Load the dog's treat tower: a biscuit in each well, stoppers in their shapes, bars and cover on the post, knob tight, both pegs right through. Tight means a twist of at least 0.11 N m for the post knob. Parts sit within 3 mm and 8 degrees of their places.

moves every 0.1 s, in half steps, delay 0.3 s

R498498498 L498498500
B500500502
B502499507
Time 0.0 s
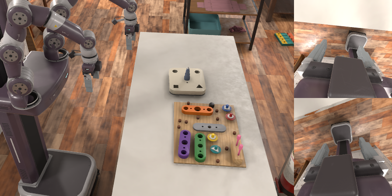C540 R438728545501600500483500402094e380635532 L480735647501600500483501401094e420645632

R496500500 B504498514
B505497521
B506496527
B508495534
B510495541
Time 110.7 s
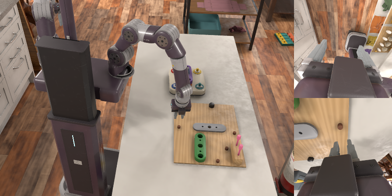C540 R543790557500597525400501496026e521671555 L358735707499600501597501477094e369645647

R502538456
R500542468502498500500
R500538488
R498522498
R498506502
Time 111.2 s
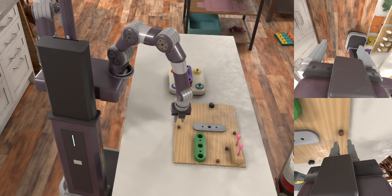C540 R544795551499597525400501495026e522677550 L358735707500600501597501477094e369645647

hold
R500498500498502498486
hold
R498498500500500500500
hold
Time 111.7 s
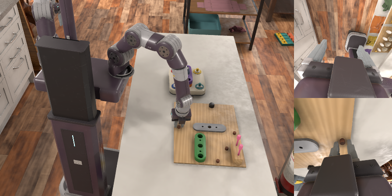C540 R544799551499597526400501495024e523680549 L358735707499600501597501477094e369645647

hold
hold
R501474508
R505452521
R512454558500498500500
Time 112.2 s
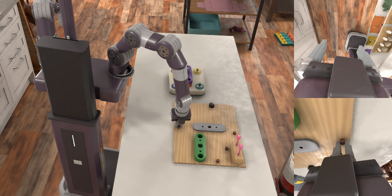C540 R543799551500597525400501495015e523680549 L358735707499600501597501477094e369645647

R520468593
R526476610
R527478615502498500500
R525476612
R525476612
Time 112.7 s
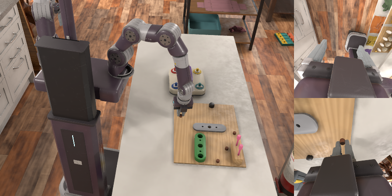C540 R547790566500597525400501494015e523671559 L358735707499600501597501477094e369645647

R525476614502498500500
R527476615
R527476613
R527476613502498498500
R527474613
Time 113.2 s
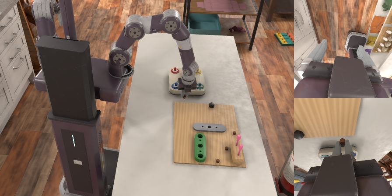C540 R555784598499597525400500493015e526666582 L358735707499600501597501477094e369645647

R524476606
R519480587
R514486560504498501500
R508492531
hold
